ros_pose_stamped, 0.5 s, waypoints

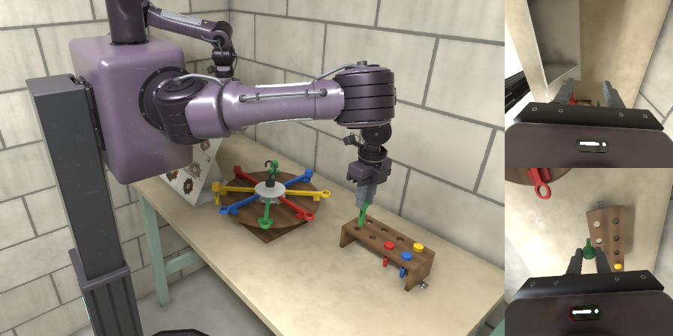R 520 -298 198, 0 0 -100, 100 -4 0, 24. L 473 339 271, 0 0 -100, 100 0 0, 56. Base. Camera -182 -817 743, 49 73 -47, 83 -56 -1
right_pose: {position: {x: 0.5199, y: -0.2981, z: 0.1980}, orientation: {x: -0.720, y: -0.694, z: 0.000, w: 0.001}}
right_gripper: {position: 0.0241}
left_pose: {position: {x: 0.4732, y: 0.3389, z: 0.2710}, orientation: {x: 0.708, y: 0.706, z: 0.000, w: 0.001}}
left_gripper: {position: 0.0564}
base: {forward: 0.0000, left: 0.0000, turn_left: 0.000}

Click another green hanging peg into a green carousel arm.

right_pose: {position: {x: 0.3645, y: -0.1780, z: 0.2200}, orientation: {x: -0.871, y: -0.492, z: -0.001, w: 0.002}}
right_gripper: {position: 0.0000}
left_pose: {position: {x: 0.4729, y: 0.3394, z: 0.2708}, orientation: {x: 0.708, y: 0.706, z: 0.000, w: 0.002}}
